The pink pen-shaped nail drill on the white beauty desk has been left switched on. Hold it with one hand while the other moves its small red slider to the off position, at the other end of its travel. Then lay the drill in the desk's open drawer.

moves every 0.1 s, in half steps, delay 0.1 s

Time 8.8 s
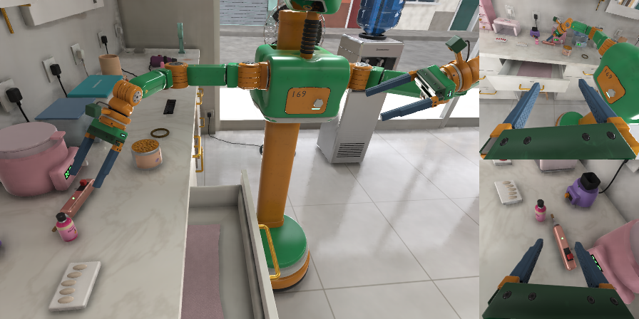C533 R411601377461572443410484542066e457559457 L582555395410544506493473596080e646555435

R502496503
hold
hold
R504500502
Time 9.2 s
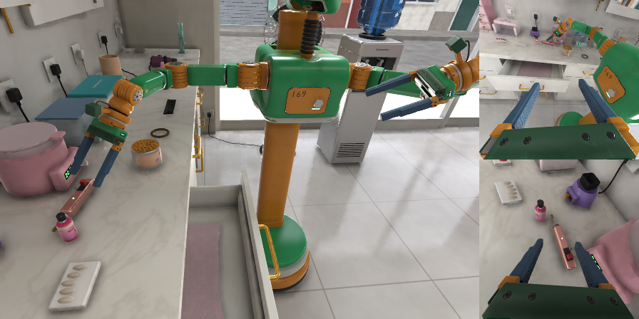C533 R411601377461572443410484542066e457559457 L582555396410544506493473596080e646555435

hold
hold
R501498502
hold
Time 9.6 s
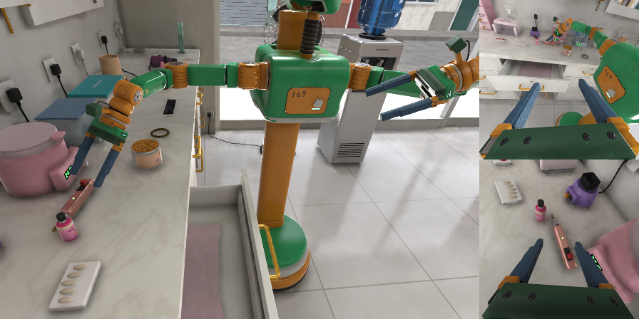C533 R411601377461572443410484542066e457559457 L582555395410544506493473596080e646555435

hold
hold
hold
hold
